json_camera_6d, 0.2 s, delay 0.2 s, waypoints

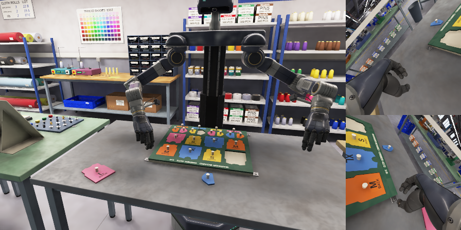R -115 135 944, 1 94 33, 43 30 -85, 22, tips 15 28 124, 24 65 125, 6 65 125, -10 40 66, -22 39 60. L 540 124 833, 1 94 33, 57 -28 78, 22, tips 15 -28 125, 24 -65 125, 6 -66 126, -10 -40 66, -22 -39 59. Base. Camera 513, -1 -94 -33
{"right": {"position": [-0.115, 0.135, 0.944], "rotation": [0.902, -0.150, 0.406, 0.432, 0.297, -0.851], "gripper": 0.022, "thumb": [0.015, 0.028, 0.124], "index": [0.024, 0.065, 0.125], "middle": [0.006, 0.065, 0.125], "ring": [-0.010, 0.040, 0.066], "little": [-0.022, 0.039, 0.060]}, "left": {"position": [0.540, 0.124, 0.833], "rotation": [-0.824, -0.182, 0.537, 0.567, -0.275, 0.776], "gripper": 0.022, "thumb": [0.015, -0.028, 0.125], "index": [0.024, -0.065, 0.125], "middle": [0.006, -0.066, 0.126], "ring": [-0.010, -0.040, 0.066], "little": [-0.022, -0.039, 0.059]}, "base": [0.000, 0.000, 0.000]}

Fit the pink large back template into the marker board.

{"right": {"position": [-0.167, 0.144, 0.919], "rotation": [0.950, -0.106, 0.292, 0.311, 0.308, -0.899], "gripper": 0.022, "thumb": [0.015, 0.029, 0.124], "index": [0.024, 0.064, 0.125], "middle": [0.006, 0.065, 0.126], "ring": [-0.010, 0.040, 0.065], "little": [-0.022, 0.039, 0.060]}, "left": {"position": [0.540, 0.124, 0.833], "rotation": [-0.824, -0.183, 0.537, 0.567, -0.275, 0.776], "gripper": 0.022, "thumb": [0.015, -0.028, 0.125], "index": [0.024, -0.065, 0.125], "middle": [0.006, -0.066, 0.126], "ring": [-0.010, -0.041, 0.066], "little": [-0.021, -0.039, 0.059]}, "base": [0.001, 0.000, 0.000]}
